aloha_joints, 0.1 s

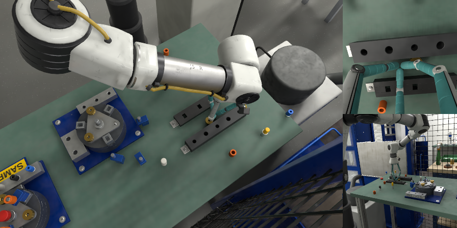R joints 79 46 -106 80 -94 66 7, 546 -246 15, 0 0 -100, -87 -49 0, 4, tips 0 -8 199, 7 5 200, -7 4 200. Torso joints 481. Base. Camera 593 -598 742, -21 35 -91, 86 51 -1
[1.384, 0.807, -1.846, 1.401, -1.642, 1.147, 0.118, 0.02, 0.000, -0.008, 0.199, 0.007, 0.005, 0.200, -0.007, 0.004, 0.200, 0.481, 0.000, 0.000, 0.000]

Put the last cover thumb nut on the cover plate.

[1.383, 0.834, -1.848, 1.417, -1.646, 1.142, 0.109, 0.03, 0.000, -0.008, 0.200, 0.008, 0.005, 0.199, -0.007, 0.004, 0.200, 0.481, 0.000, 0.000, 0.000]
